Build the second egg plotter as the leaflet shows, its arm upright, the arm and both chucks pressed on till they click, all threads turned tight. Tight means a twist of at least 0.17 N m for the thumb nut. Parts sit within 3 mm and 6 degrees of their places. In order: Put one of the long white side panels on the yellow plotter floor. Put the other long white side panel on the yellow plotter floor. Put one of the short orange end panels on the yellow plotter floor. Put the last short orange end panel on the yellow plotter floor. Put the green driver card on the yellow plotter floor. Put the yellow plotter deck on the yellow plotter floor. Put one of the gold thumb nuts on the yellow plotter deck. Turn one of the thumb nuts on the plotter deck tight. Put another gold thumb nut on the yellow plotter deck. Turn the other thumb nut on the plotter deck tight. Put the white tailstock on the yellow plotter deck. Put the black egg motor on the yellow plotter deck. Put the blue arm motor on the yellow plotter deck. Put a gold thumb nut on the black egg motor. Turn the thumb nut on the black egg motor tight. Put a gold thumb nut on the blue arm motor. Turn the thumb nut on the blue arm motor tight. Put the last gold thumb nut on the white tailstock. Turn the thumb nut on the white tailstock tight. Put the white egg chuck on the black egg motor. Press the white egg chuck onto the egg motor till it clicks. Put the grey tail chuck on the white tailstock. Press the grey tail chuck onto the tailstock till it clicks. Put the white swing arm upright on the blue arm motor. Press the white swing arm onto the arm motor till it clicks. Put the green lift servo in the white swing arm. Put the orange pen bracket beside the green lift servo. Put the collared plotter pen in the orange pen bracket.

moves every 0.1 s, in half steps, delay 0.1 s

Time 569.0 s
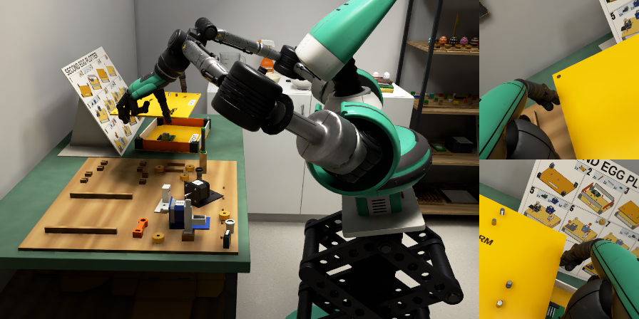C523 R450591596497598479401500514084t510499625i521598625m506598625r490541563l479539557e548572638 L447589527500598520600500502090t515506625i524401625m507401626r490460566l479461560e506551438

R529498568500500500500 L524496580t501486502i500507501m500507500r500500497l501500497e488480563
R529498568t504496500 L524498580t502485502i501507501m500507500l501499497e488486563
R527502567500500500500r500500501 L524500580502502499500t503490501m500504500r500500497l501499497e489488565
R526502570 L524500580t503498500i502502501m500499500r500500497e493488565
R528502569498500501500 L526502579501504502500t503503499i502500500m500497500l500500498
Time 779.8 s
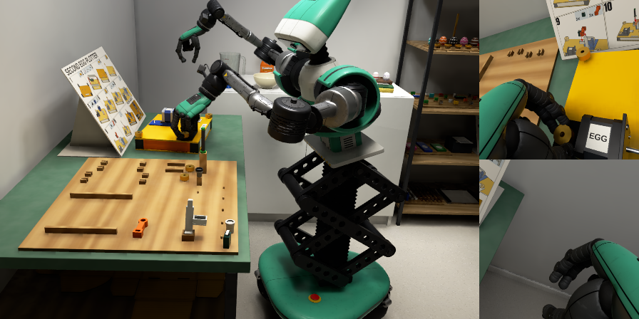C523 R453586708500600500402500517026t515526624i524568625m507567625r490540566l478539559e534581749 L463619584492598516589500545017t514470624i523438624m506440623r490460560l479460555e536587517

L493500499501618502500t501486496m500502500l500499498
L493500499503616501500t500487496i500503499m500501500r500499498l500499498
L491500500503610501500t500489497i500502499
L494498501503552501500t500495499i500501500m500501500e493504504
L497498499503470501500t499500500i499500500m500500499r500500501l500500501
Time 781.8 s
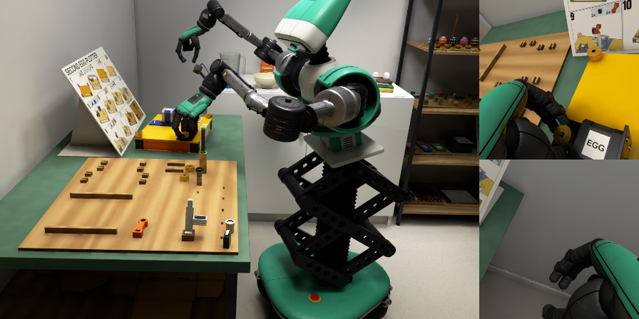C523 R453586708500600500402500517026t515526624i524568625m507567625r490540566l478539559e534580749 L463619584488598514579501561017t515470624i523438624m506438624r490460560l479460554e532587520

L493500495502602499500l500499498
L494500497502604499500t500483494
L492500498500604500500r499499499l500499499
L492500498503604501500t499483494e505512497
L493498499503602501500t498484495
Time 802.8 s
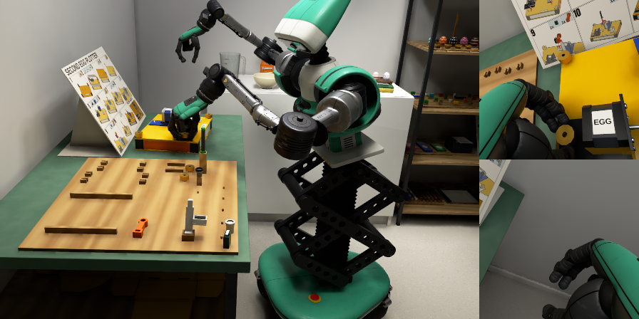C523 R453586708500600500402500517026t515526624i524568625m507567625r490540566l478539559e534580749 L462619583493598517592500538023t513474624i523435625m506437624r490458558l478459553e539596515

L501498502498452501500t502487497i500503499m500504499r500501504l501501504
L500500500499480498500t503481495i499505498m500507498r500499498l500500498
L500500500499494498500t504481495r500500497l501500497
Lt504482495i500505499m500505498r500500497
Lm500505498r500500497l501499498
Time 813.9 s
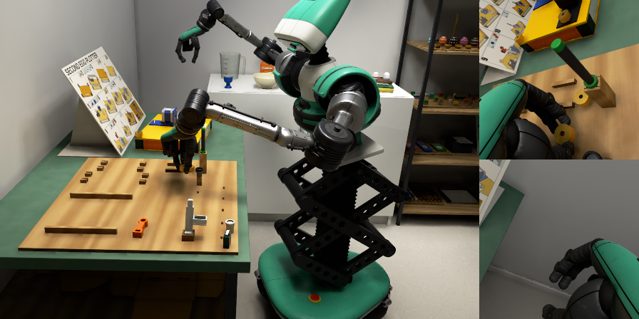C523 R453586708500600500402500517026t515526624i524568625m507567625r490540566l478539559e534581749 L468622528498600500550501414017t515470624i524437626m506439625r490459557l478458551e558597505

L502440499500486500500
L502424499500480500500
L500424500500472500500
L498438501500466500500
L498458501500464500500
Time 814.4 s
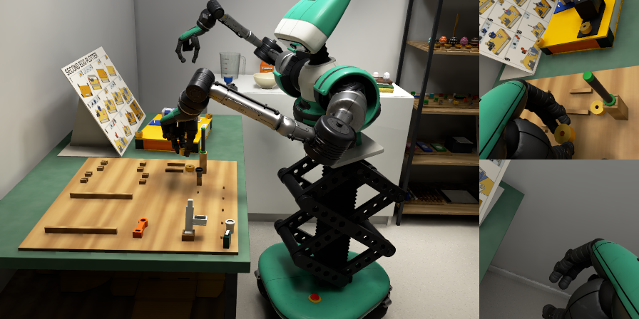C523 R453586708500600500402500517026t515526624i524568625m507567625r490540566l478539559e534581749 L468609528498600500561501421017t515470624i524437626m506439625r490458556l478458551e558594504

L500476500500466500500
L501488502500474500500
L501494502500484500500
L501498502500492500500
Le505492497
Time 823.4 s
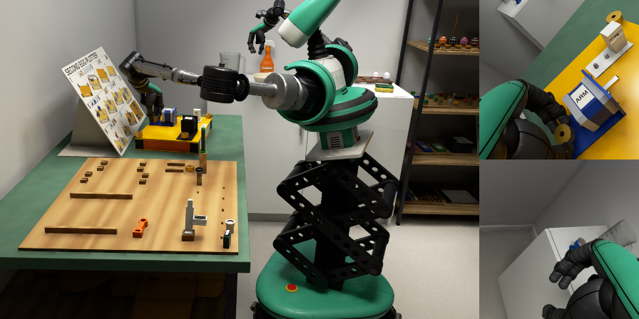C523 R523586775500600500430500572026t515526624i524568625m507567625r490540566l478539559e613580761 L432618622499600501463501407016t514469624i524438625m506440625r490457556l478458551e490573551

L501498502499518498500t501500500i500499500m500499500
L500498500497460490500t500501500i500498500e510494481
L497498499494410480500t500501500i500498500m500498500
L496498497496384475500t500501500i500497500m500497500
Re500502500 L495498496499380478500t501502500m500497500e548498429
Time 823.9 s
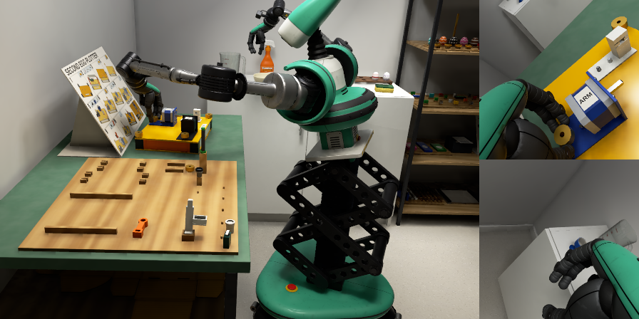C523 R523586775500600500430500572026t515526624i524568625m507567625r490540566l478539559e613581761 L432618622508600499484501401021t514473625i524436625m506438625r490457556l478458551e488573553

L497498495504384486500m500497500
L501498497504390495500t501497499m500500501r500502505l501502504
L502496499503420501500i500499500m501500500r500503510l501503508
L501496502503460501500t501491498i500502500m500503499r500502509
Lt501487497i499505499m500505498r500500502l500500502e505494497
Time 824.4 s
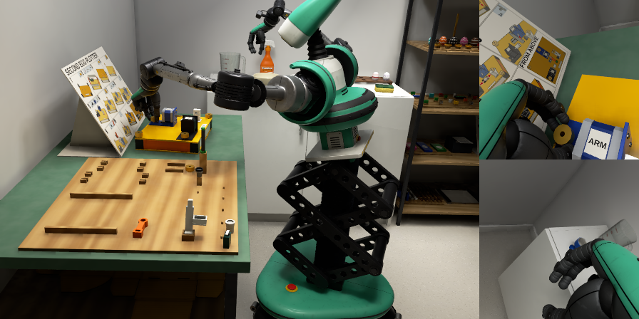C523 R523586775500600500430500572026t515526624i524568625m507567625r490540566l478539559e613581761 L432618621513598512564501423022t515472624i524434625m507435625r490460562l479461557e500574538

L498500501500500500500t502483495i499507498m499507497r500500497l501500497
L498498501498510501500r500500497l501500497
L498498501500518500500t501483495r500500497l501499498
L497498504500548500500t501484495r500500497l500499498e476510519
L497500504500584500500l500500498
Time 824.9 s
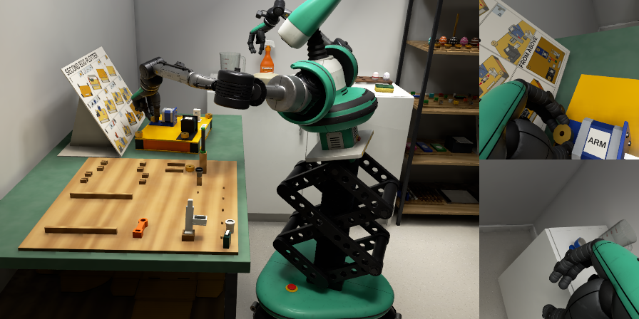C523 R523586775500600500430500572026t515526624i524568625m507567625r490540566l478539559e613581761 L432618621514598511558500419017t516469624i523437624m506437624r490460561l479460555e500573538

L497500506500610500500r500499497l500500498
L498500508501622502500t499485496i499505499m500506498l500499498
L499500507503628501500
L502498508502630499500
L503498505502578499500t499493498i500503499m500503499
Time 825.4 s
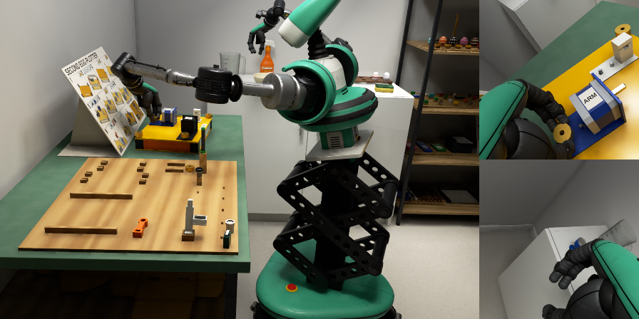C523 R523586775500600500430500572026t515526624i524568625m507567625r490540566l478539559e613580761 L432618621516599495466500406017t517468624i523436625m506437625r490459557l478459552e486575557

L502500504500484500500t500500499i500500499m500501500l500501501e507494483
L499498498500408500500t500500499i500498500m500498500
L500498496502378499500t500500499
L500498496502376499500e570500384
L503498496503382501500t501499500
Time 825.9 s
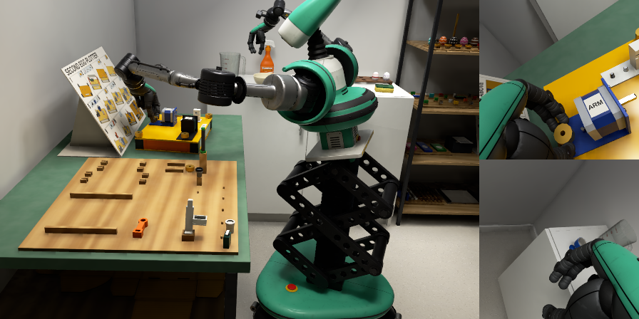C523 R523585775500600500430500572026t515526624i524568625m507567625r490540566l478539559e613581761 L432618622517598501504500400021t516471624i523435624m506436624r490459557l478460553e488575553

L504496500503396501500t499502501i501501501m500502501r500501509l501501507
L503498501503428501500i501502501
L500498500501460502500
Lt500494499i499500500m500501499r500500502l500500501
L500500500500500500500t501486497i499504499m500505498r500500497l500500498
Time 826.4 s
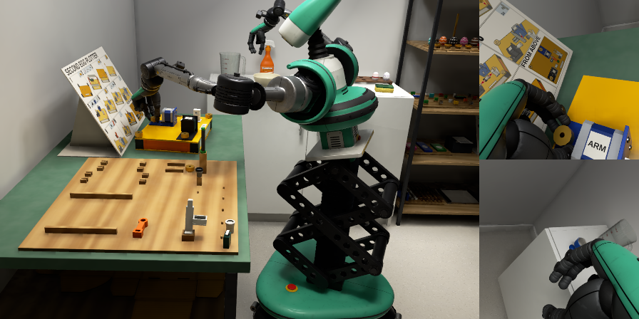C523 R523586775500600500430500572026t515526624i524568625m507567625r490540566l478539559e613580761 L432618622513598512564501423021t515473625i524437625m506437625r490460566l479461560e500576538

L500498500500512500500t501489498i499503499m500504499l501500497
L499498503500530500500m500503499
L499500503498564501500t500491498m500504499r500500497l501499497
L499500503500596500500
L498500505500618500500i500504499r500500497l500500498
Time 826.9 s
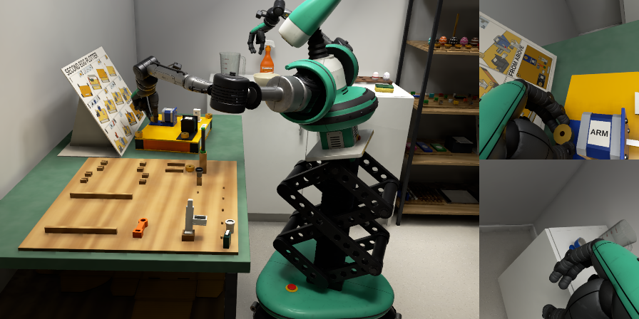C523 R523586775500600500430500572026t515526624i524568625m507567625r490540566l478539559e613580761 L432618621516599507538500408018t516470624i523436625m506438625r490460562l479461556e497576540

L501500506500626500500m500504498r500500497l500500498
L501500506500628500500l500500498e434502632
L503498505500612500500t499494498i499502499m500502499
L502498504499530498500t500498500i500501500m500501500r500500501l500500501
L499498498497438499500t499500500i500499500m500499500e528494433
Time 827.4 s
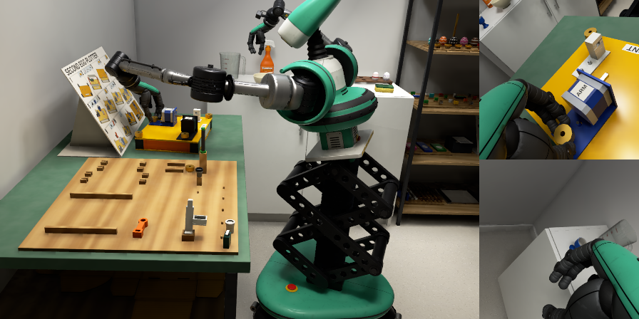C523 R523586775500600500430500572026t515526624i524568625m507567625r490540566l478539559e613581761 L432618622514599492444501417018t517471625i524437625m506439625r490460559l479460553e482577567

L500498491498384501500t499499500i500498501m500497501
L502498492500374500500t500501499i500497500m500497500
L503498496503378501500i500497500m500497500e573502389
L501500497501384502500t500497500i500502500m501500500r500500505l500500504
L502498499503410501500t500494499m500502499r500500506l500500505
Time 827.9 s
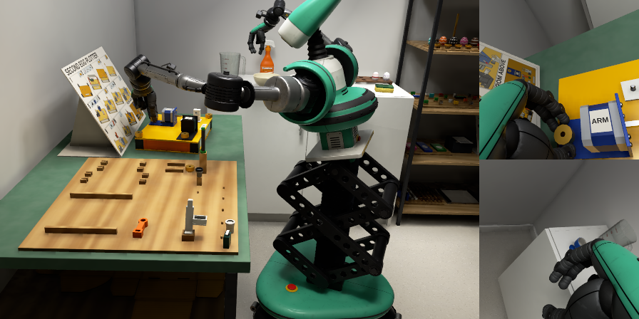C523 R523586775500600500430500572026t515526624i524568625m507567625r490540566l478539559e613581761 L432618622516598506533500406023t516473624i524434625m506436625r490460560l479460555e493577545

L502498499503442501500t500487498i499506499m500505499r500499503l500500502
L500498500501472502500t502482494i499508497m499508497r500499498l501499498
Lt502483495i499506498r500500497
Lt502485496r500500497
Lm500506498r500500497l500500498
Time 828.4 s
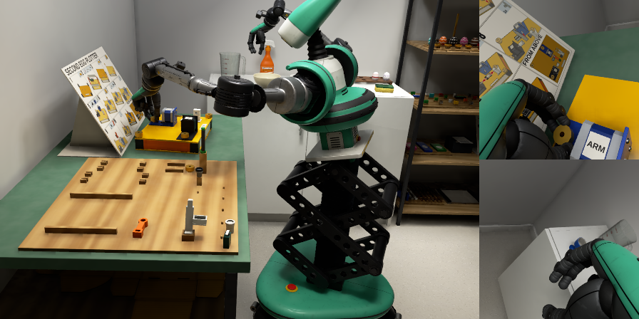C523 R523586775500600500430500572026t515526624i524568625m507567625r490540566l478539559e613581761 L432618622513598512565501424017t514470624i523439625m506438624r491460562l479460556e500577537

Ll500500498
L498500501500512500500t502487496i500503499m500505498r499500497l500500498
L498500501500546500500t502488497m500504499r499500497l500499498
L497500504500580500500t501489498i500502500l500499498e462492543
L498500505500598500500t500490498r500499498l500499498
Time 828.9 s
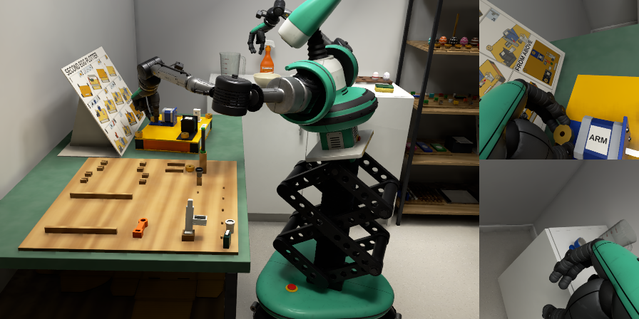C523 R523585775500600500430500572026t515526624i524568625m507567625r490540566l478539559e613581761 L432618621515598509549500413017t516470624i524438625m506438625r490460558l478459553e498577539

L498500505500604500500t499491498m500503499l500499498
L500500504500604500500t499492498i499502499m500502499r500498499
L501500506500604500500t499494498i500501499m500501499r500498500l501500500e445498606
L503500505500604500500t499495499m500501500r500499502l501501502
L502500504500578500500t499497499i500501500m500501500r500500501l500501501
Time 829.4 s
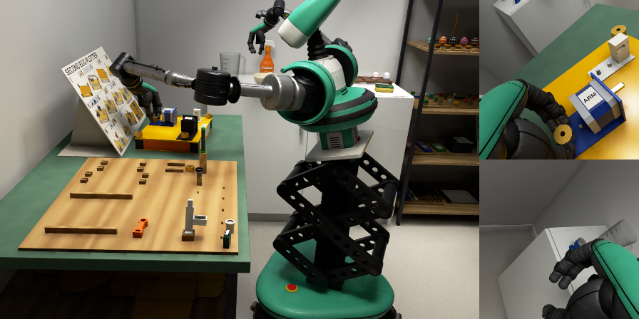C523 R523586775500600500430500572026t515526624i524568625m507567625r490540566l478539559e613581761 L432618622516599495464501407019t516471625i524437625m506438625r490458557l478458551e485577559

L501500502500498500500t500499500i500501500m500501500r500501500l499500500e500496500
L499500498498420501500t499500500i500499500m500499500e536492411
L501498493500380500500t499500500i500498500m500498500r500500499l500499499
L502500492502374499500t501501500i500498500m500497500r500500499
L502498495502380499500t501502500i500497500m500496500e570502397
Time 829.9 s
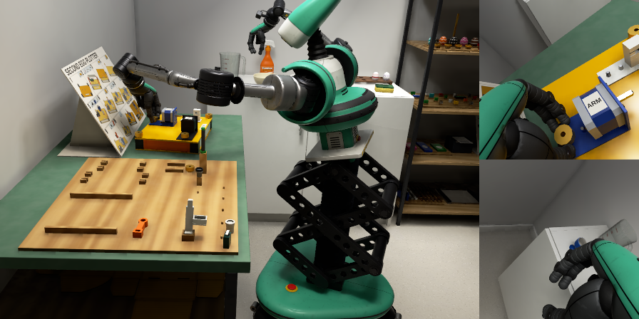C523 R523586775500600500430500572026t515526624i524568625m507567625r490540566l478539559e613581761 L432618622517599500497500400021t515473625i524436625m506437625r490458557l478458551e487576555

L501498497501388502500t500496499i500502500m500501500r500501509l501503508
L502496499501418502500t500492499i499502500
L502500499503450501500t499496499i500501500m500501500r500501508
L500500500501478502500t500496499i500501500
L498500501500494500500t502492498i500503499m500502499r500500499l500500499
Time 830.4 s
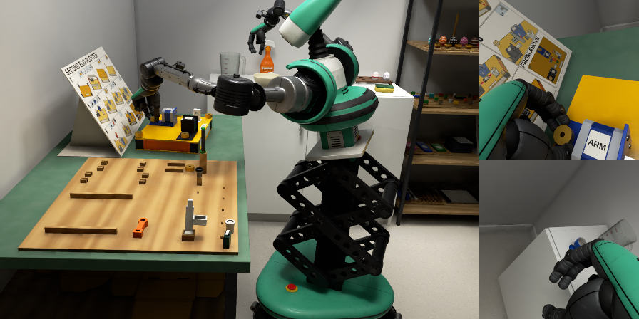C523 R523586775500600500430500572026t515526624i524568625m507567625r490540566l478539559e614580761 L432618621513598512564501423020t514471625i524436625m506436625r490460566l478461559e500577538

L498500501500508500500t502486496i499506498m500505498r500500497l501500497
L499500503500522500500t502482495i499507498m500507498
L499500503498556501500t502483495m500505498r500500497l501499497
L497500504498590501500r500500497
L498500505500614500500t501486496l501499498
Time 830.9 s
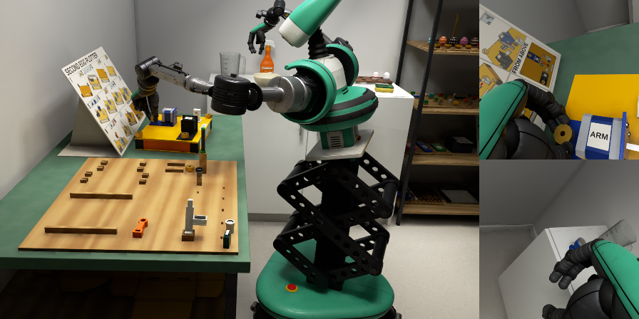C523 R523585775500600500430500572026t515526624i524568625m507567625r490540566l478539559e613580761 L432618621515599508543500410016t515469624i524437625m506438624r490460562l479461556e498577539

L501500506502624499500t501487496m500503499r500500497l500500498
L501500506502628499500t500488496i499506498l500500498
L504500507500626500500t500490497i499505498m500502499e437496642
L503498505500560500500t500496499i499502499m500501499
L501498502500466500500t500500501i500499500m500499500r500500501l500500501
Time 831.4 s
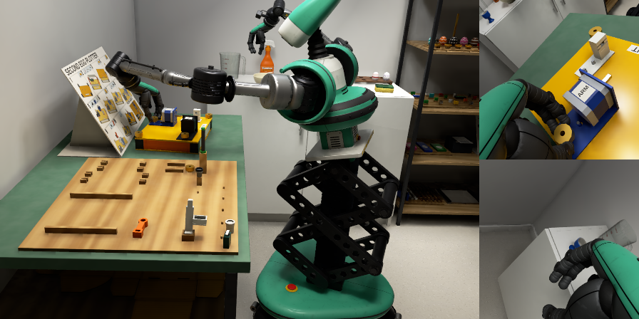C523 R523586775500600500430500572026t515526624i524568625m507567625r490540566l478539559e613580761 L432618622514599491445500416017t515470624i524437625m506438624r490460559l479460553e482578566

L500498496500396500500t500499500
L501498493500376500500t500500499i500497501m500497501e568500371
L502498495502378499500t501501499r500500501
L503498496503384501500i500498500m500499500
L502498499503402501500t501498500i500501500m500499501r500500506l500501506
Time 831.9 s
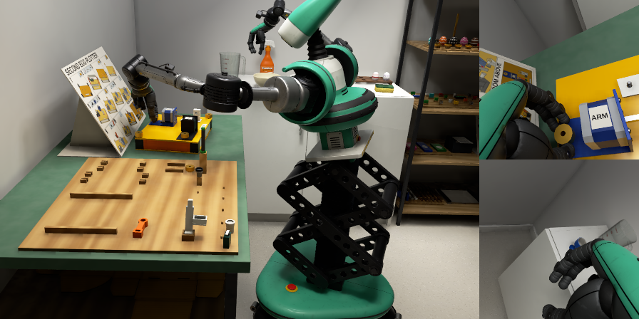C523 R523586775500600500430500572026t515526624i524568625m507567625r490540566l478539559e613581761 L432618622517598505528500404022t515472624i524434626m506436624r491460560l479460554e492577546

L502498499503434501500t501491499i499505499m500502500r500500504l500501504e534498462
L502498499501466502500t502484496i499508498m500506498r499499500l500500501
Lt502481495i499508498m499507497r500500497l501499497
L499500503500502500500t502482495i499507498m499507498r500500497
L499500503500514500500r500500497l501499498
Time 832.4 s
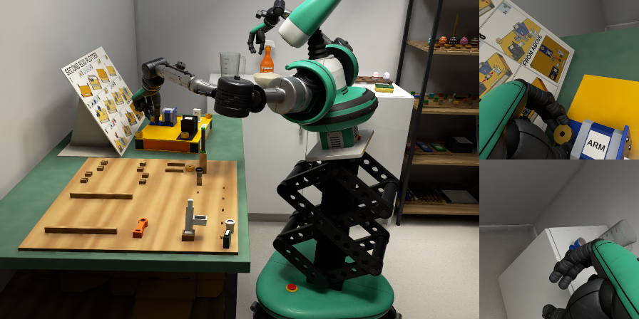C523 R523586775500600500430500572026t515526624i524568625m507567625r490540566l478539559e613580761 L432618621513598512564501423017t514470624i523438625m506437624r490460562l479460556e500578537

L496500502500536500500m500506498l500500498
L497500504498572501500t502484495i499505498m500505498r500500497l500500498
L498502505498604501500t501486496i500504499m500504498r500499497l500500498
L499502507500622500500t500487497m500503499l500499498
L501500506502628499500t500488497
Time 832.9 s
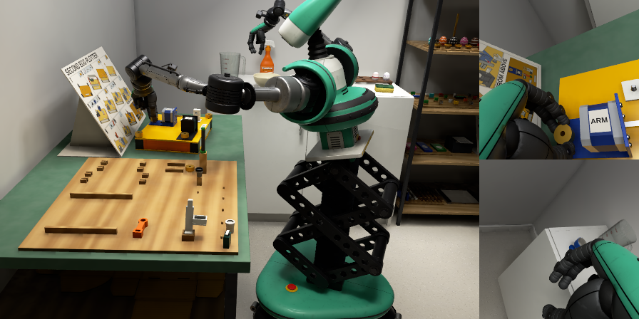C523 R523586775500600500430500572026t515526624i524568625m507567625r490540566l478539559e613580761 L432618621516599503516500401017t516470624i523437625m506438624r490459558l479460553e494578544

L501500506499630498500r499499499l500499499
L504500507499600498500t500492498i499503499m500502499r500499499
L502500504499512498500t500499500i500501500m500501500r500500501e493498517
L501500497500428500500t499500500i500499500m500499500r500501501l500501501
L501500493500382500500t499500499i500498500m500498500
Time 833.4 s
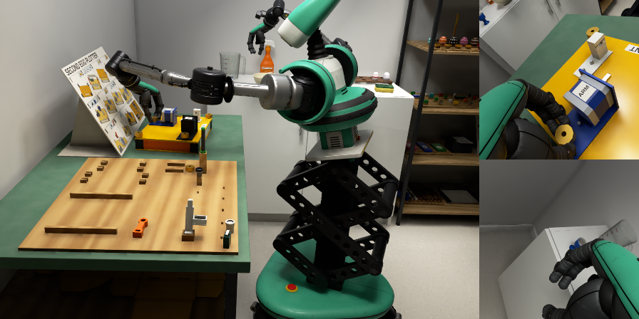C523 R523586775500600500430500572026t515526624i524568625m507567625r490540566l478539559e613581761 L432618622515599491450500414019t516472625i524438625m506438624r490458557l478459552e482578567

L502498495503374501500t500501500i500498500m500497500e570500377
L501498497503378501500t501502500i500498500
L502496499503388501500t500497500i500502500m500501501r500501508l501501507
L502498499503418501500t500492499m500502500
L502498499503452501500t501486497i499505499m500505499r500500504l501500503
